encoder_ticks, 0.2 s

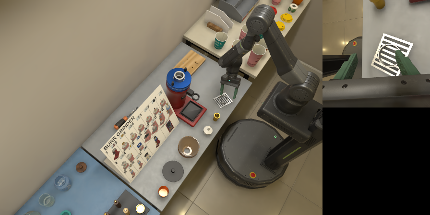R joints -6 59 101 41 47 -121, 373 88 78, -32 45 -83, 94 10 -31, 76. Torso joints 532. Base. Camera 235 1036 1450, 27 -39 -88, -79 -61 3
1984,2721,3193,2515,2577,666,76,532,0,0,2048

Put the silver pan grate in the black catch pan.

2034,2746,3176,2571,2565,408,76,532,0,0,2048
